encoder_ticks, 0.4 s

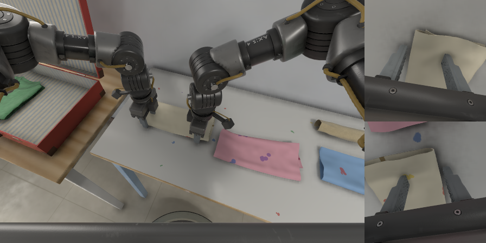R joints 99 5 -117 107 -64 -1 119, 454 -62 20, 5 -1 -100, -94 33 -5, 56. L joints 94 17 -111 98 -69 -1 61, 520 128 19, 4 -2 -100, 95 -32 5, 56. Torso joints 641. Base. Head 0 55. Camera 122 0 566, 57 0 -82, 0 -100 0
3172,2108,721,3268,1319,2033,3404,56,3119,2242,790,3160,1264,2038,2747,56,641,0,0,2048,2048,2674

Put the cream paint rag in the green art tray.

3166,2107,718,3263,1321,2027,3400,56,3112,2241,788,3159,1267,2032,2745,56,641,0,0,2048,2049,2674
